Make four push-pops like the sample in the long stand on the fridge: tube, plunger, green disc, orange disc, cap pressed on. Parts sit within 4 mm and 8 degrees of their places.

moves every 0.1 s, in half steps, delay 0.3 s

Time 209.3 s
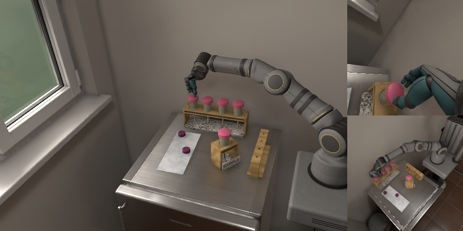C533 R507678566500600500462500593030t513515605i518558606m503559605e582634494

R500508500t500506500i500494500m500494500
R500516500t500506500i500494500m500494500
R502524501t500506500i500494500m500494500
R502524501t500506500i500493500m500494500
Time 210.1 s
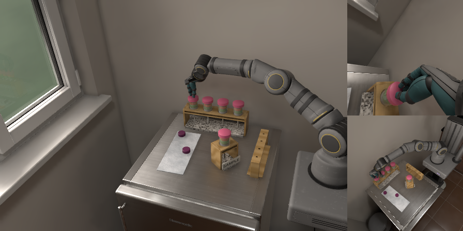C533 R507680566499600501463499593007t514526605i518545606m503545606e582634494

R503478502t500509497
R532464493
R564458478e574408488
R588478466t501506498i500496499m500499499e592398482
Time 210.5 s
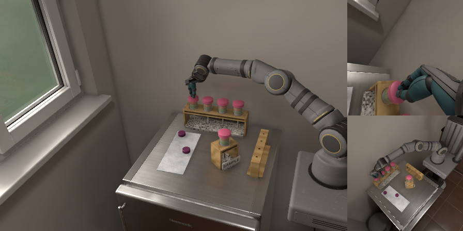C533 R507681565500600500463500593000t513530604i517539604m503542605e582634494

R585500467t501507497
R558520476t501508497i500494498m500499499
R530528488t501509497m500498499
R510532494i499494497
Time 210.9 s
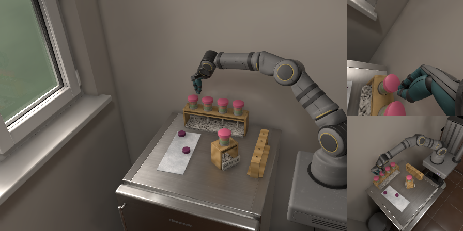C533 R518675562500600501463499593000t512532604i517540605m503541604e594619492

R503532499t502506498i499496498m500499500
R500528500t501501500i499499499m500501501
R500526500t501503500
Rt502507498i499495498m501499500
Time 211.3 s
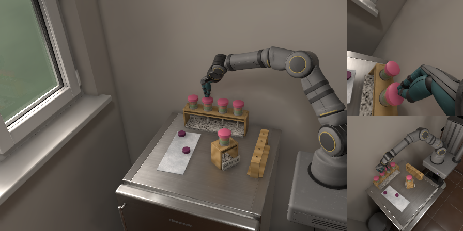C533 R523680559500600500463500593000t512534603i518540605m503540603e597617490

R501520503t502509497i499493498m501498499
R501498503
R506476501
R536464491
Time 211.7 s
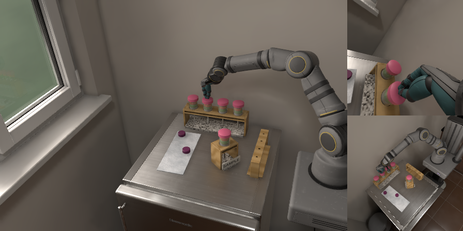C533 R523681559499600501462499593000t511534603i517540605m504541604e597617491

R568460475i500493497
R588480466
R584500468
R559518479
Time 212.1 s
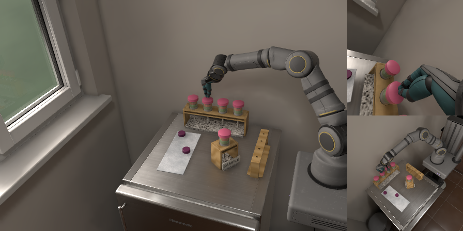C533 R526677559500600500463500593000t511534603i517540605m504541604e601612487

R532528489
R511532497
R501532498t502501500i500498500m500500501
R498528499t501500500i501499500
